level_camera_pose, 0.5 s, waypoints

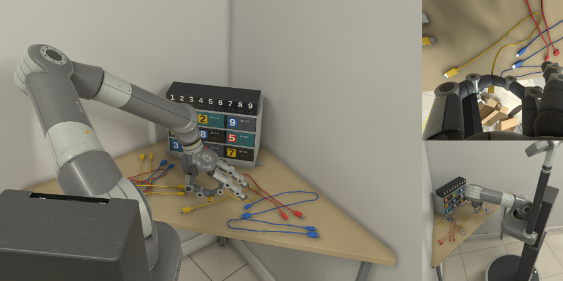R -1 883 927, 31 94 -13, 94 -32 -13, 0, tips 0 -12 158, 30 104 171, 0 7 161, -30 104 172. Base. Camera 955, 0 59 81, 100 1 0
R500721482531594487594468487000t500500500i500500500m500500500r500500500 B500500500

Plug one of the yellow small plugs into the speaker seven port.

R504720486532594510580468551000t500516490m500476483r500501499
